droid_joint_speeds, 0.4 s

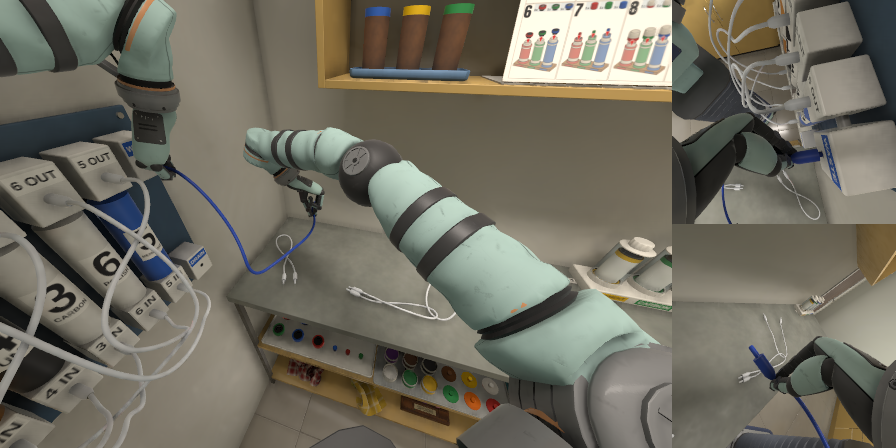R joints 108 20 -121 36 -117 139 -97, 561 -192 1167, -4 2 -100, -37 -93 -1, 0, tips 13 35 105, 14 45 106, 6 38 52. L joints 127 33 -100 60 -104 121 -1, 539 75 1352, 72 9 -69, 69 -24 68, 0, tips 8 -36 103, 18 -43 106, 3 -41 105. Torso joints 364. Base. Head -24 36. Camera 80 -46 1509, 73 -33 -61, -41 -91 0

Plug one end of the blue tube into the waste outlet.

[-0.03, -0.13, -0.08, -0.21, -0.01, 0.07, -0.15, 1.00, 0.000, 0.000, 0.000, 0.000, 0.000, 0.000, 0.000, 0.000, 0.000, -0.01, -0.01, -0.01, -0.06, 0.00, 0.00, -0.05, 1.00, 0.000, 0.000, 0.000, 0.000, 0.000, 0.000, 0.000, 0.000, 0.000, 0.000, -0.001, -0.001, -0.002, 0.00, 0.00]
